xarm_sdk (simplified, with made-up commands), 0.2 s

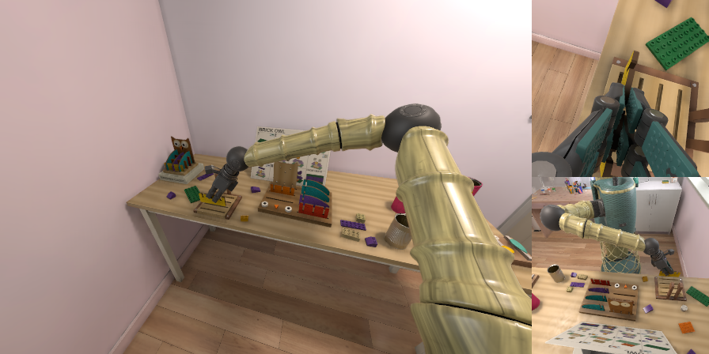R 750 126 101, 22 52 -82, 92 -39 -1, 5. Base. Head -8 33. Camera 139 -12 571, 83 -11 -54, -14 -99 0
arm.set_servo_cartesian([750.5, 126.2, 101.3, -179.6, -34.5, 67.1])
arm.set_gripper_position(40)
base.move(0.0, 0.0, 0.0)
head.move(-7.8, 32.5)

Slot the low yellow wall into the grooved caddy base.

arm.set_servo_cartesian([749.9, 135.2, 90.1, -180.1, -34.7, 67.8])
arm.set_gripper_position(0)
